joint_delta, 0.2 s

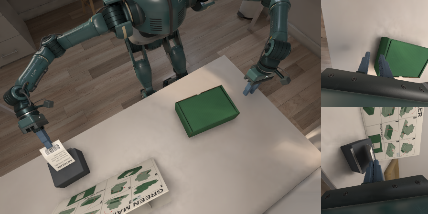R joints 141 107 -123 79 -74 55 -128, 442 -656 161, 85 9 -52, 52 5 85, 0. L joints 107 36 -105 79 -72 73 39, 574 171 138, 16 -21 -96, -4 -98 20, 24. Torso joints 274. Base. Camera 772 -329 836, -39 16 -91, 43 90 -2

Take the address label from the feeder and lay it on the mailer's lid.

R483517531601430493609499 B500500500
